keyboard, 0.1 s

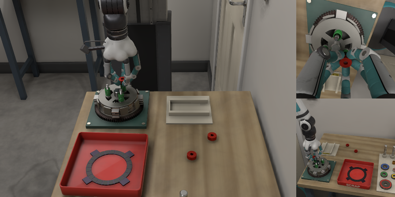R -109 610 930, 0 100 0, 72 0 70, 20, tips 0 -17 145, 16 -6 146, 11 14 146, -10 15 146, -17 -6 146. Base. Camera 1562, -3 59 80, 100 5 0

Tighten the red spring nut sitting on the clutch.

> e11 x15
